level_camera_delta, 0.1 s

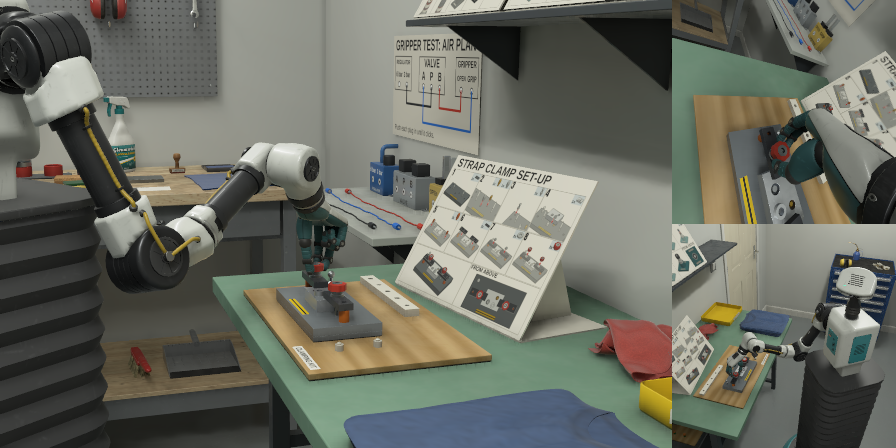R -36 387 1588, -1 100 0, 45 0 89, 24, tips 15 27 124, 24 67 125, 6 66 126, -10 41 58, -21 40 53. Base. Camera 481, 0 19 98, 100 0 0

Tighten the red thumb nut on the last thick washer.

R500499500500555499485t502512497i499494498m500493498r500500498l500501499 B500500500
